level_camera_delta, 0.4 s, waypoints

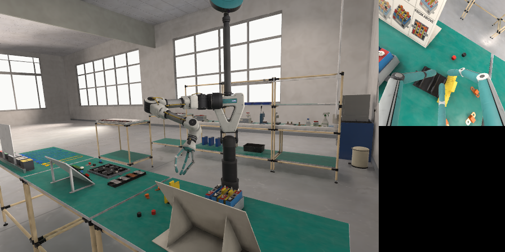R -70 439 1169, -34 79 -52, -82 2 58, 31, tips 0 -22 199, 19 11 199, -19 11 199. Base. Camera 622, -1 14 99, 100 4 0

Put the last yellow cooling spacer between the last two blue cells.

R437524529507501498501t500500500i500500500m499500500 B500500500
